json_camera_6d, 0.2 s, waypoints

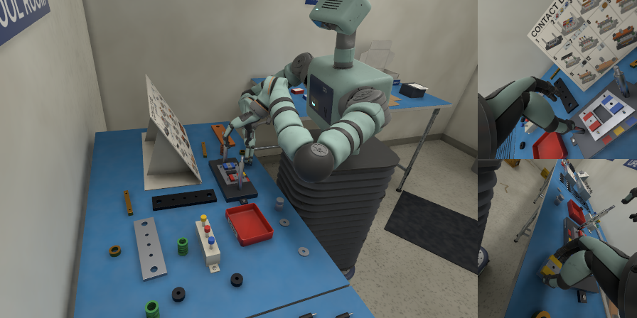R 39 -3 1128, -8 84 53, -8 53 -85, 34, tips 13 15 104, 17 62 105, 3 62 105. L -4 -51 915, -9 83 54, 94 -11 33, 51, tips 13 -7 104, 20 -70 105, 5 -71 105. Base. Camera 619, 7 -84 -53
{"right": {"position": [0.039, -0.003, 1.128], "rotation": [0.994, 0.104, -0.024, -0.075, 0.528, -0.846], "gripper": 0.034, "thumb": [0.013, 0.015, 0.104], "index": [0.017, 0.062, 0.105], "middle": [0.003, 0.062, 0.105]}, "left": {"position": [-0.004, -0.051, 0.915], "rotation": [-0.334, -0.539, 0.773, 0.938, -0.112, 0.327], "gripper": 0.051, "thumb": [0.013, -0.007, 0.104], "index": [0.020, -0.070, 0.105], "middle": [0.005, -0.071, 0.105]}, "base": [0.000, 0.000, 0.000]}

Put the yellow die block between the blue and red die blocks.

{"right": {"position": [0.040, -0.003, 1.128], "rotation": [0.994, 0.105, -0.023, -0.075, 0.529, -0.845], "gripper": 0.020, "thumb": [0.015, 0.042, 0.096], "index": [0.017, 0.043, 0.100], "middle": [0.004, 0.053, 0.102]}, "left": {"position": [-0.004, -0.051, 0.915], "rotation": [-0.334, -0.539, 0.773, 0.938, -0.112, 0.327], "gripper": 0.061, "thumb": [0.013, 0.000, 0.105], "index": [0.019, -0.080, 0.106], "middle": [0.005, -0.077, 0.106]}, "base": [0.000, 0.000, 0.000]}
